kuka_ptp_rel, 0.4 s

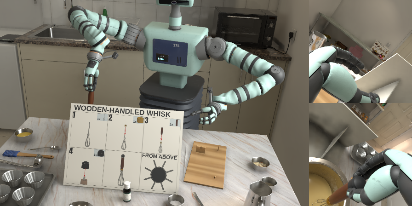R joints 111 71 -98 109 -125 68 -131, 551 -199 1059, -1 0 -100, 100 2 -1, 18, tips 13 22 104, 18 53 105, 4 54 105. L joints 35 79 -63 128 117 66 5, 498 248 993, 71 -71 -5, -71 -71 -5, 50, tips 13 -8 104, 18 -71 105, 4 -71 105. Torso joints 250. Base. Camera 1654 442 1582, -86 -28 -42, -33 94 5

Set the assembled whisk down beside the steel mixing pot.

R: PTP_REL {A1 -0.57, A2 -7.09, A3 0.28, A4 -0.58, A5 -3.92, A6 2.04, A7 6.68}
R: GRIP(2.9)
L: PTP_REL {A1 0.07, A2 -0.08, A3 -0.01, A4 -0.06, A5 0.09, A6 -0.03, A7 -0.07}
